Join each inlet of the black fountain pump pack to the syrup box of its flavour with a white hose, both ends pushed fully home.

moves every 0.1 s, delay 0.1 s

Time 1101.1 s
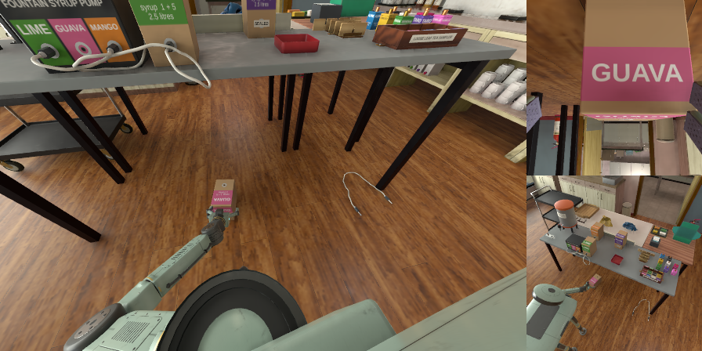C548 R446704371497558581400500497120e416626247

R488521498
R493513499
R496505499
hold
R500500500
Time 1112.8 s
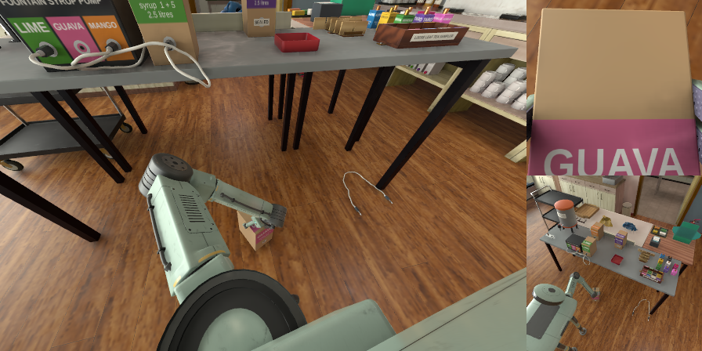C548 R489690352468584544581500559110e440579318

R514490495500517500500e491495494
R512489496500515500500
R511490496500513500500e495492497
R508491496500511500500e492498494
R506491496500508500500e490500492
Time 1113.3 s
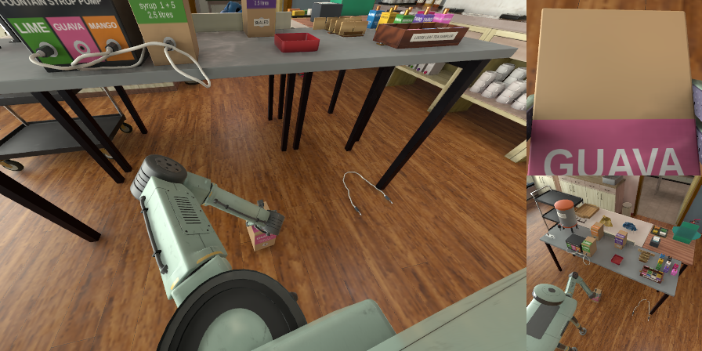C548 R495690351483584551595500532110e437580316

R504489498501505501500
R504489498501503501500
R502491498500502500500
R501491498
hold
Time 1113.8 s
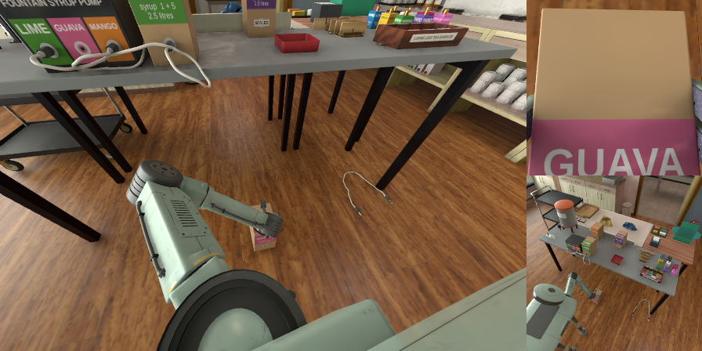C548 R497690350488584552597500522110e435581314

R501489499502500501500
R501490499
hold
hold
R500492499
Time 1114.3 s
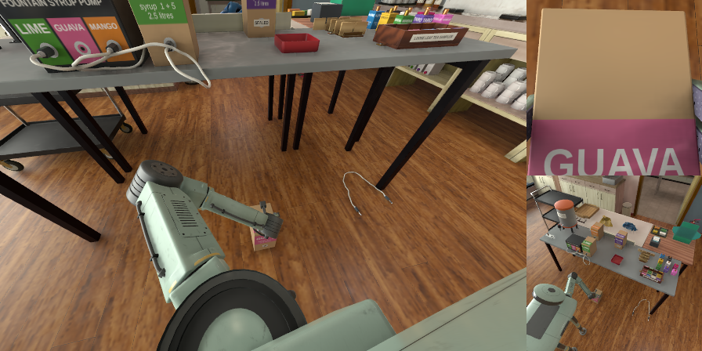C548 R497690350488584553598500522110e435581314

R501494499
R501498498
R501500498
R500501499
R500501499
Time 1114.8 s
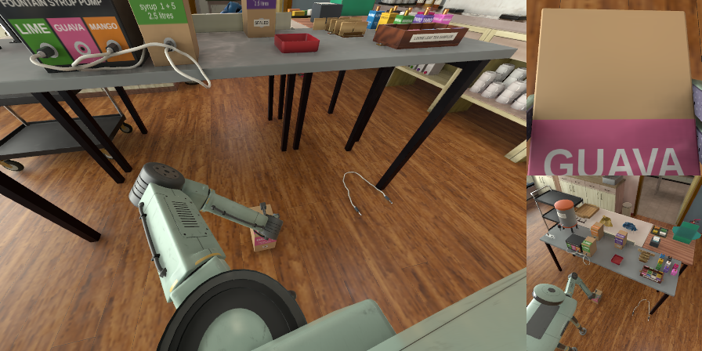C548 R497693350488584553598500522110e435584314

R501499498e497504498
R501497497e494505495
hold
hold
hold
